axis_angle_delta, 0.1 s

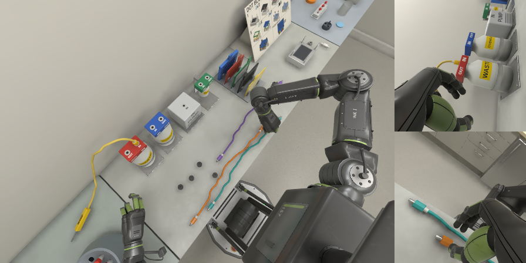R 284 -377 866, 6 -9 -99, -100 0 -6, 28, tips 15 26 124, 24 68 126, 7 68 125, -10 40 66, -21 39 59. L 502 272 942, 83 -11 -55, -24 82 -52, 38, tips 15 -20 124, 23 -73 125, 6 -73 125, -10 -40 66, -21 -39 59. Base. Camera 316 78 1670, 24 -25 -94, -76 -65 -2

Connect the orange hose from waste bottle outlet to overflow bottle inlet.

right position: -0.1 -0.2 -0.7; rotation: -0.93 0.20 0.30 0.5; gripper: 2.8; thumb: 0.0 0.0 0.0; index: 0.0 0.0 0.1; middle: 0.0 0.0 0.0; ring: 0.0 0.0 -0.1; little: 0.0 0.0 0.0
left position: -1.3 -1.2 -0.3; rotation: 0.27 0.06 -0.96 9.9; gripper: 3.8; thumb: 0.0 0.0 0.0; index: 0.0 0.0 0.0; middle: 0.0 0.0 0.0; ring: 0.0 0.0 0.0; little: 0.0 0.0 -0.1
